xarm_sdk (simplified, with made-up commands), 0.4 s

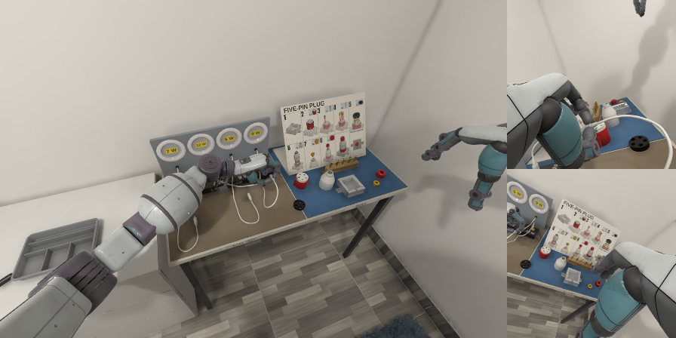R 427 -477 381, 0 0 -100, 100 0 0, 119, tips 21 -14 152, 30 130 154, 6 130 155. L 690 -133 109, -2 -66 -75, -35 71 -61, 0, tips 24 -45 133, 27 -70 135, 9 -55 79. Base. Head -5 46. Camera 135 -7 748, 69 -6 -72, -9 -100 0
right.set_servo_cartesian([427.5, -476.9, 381.2, 179.9, -0.1, 89.9])
right.set_gripper_position(850)
right.move_thumb(21.3, -13.6, 151.9)
right.move_index(29.9, 129.6, 153.6)
right.move_middle(5.7, 130.3, 154.5)
left.set_servo_cartesian([690.3, -133.3, 109.0, -141.1, -14.1, -165.1])
left.set_gripper_position(0)
left.move_thumb(24.0, -45.0, 132.5)
left.move_index(27.2, -70.5, 134.7)
left.move_middle(8.7, -55.0, 78.8)
base.move(0.0, 0.0, 0.0)
head.move(-5.0, 46.0)

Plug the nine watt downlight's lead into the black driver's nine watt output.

right.set_servo_cartesian([427.3, -476.7, 381.3, 179.9, -0.1, 89.9])
left.set_servo_cartesian([707.6, -100.1, 111.4, -129.6, -36.1, -154.3])
left.move_thumb(25.1, -51.2, 129.9)
left.move_index(28.2, -64.8, 132.1)
left.move_middle(8.7, -55.1, 78.7)
base.move(0.0, 0.1, 0.0)
head.move(-5.1, 46.0)
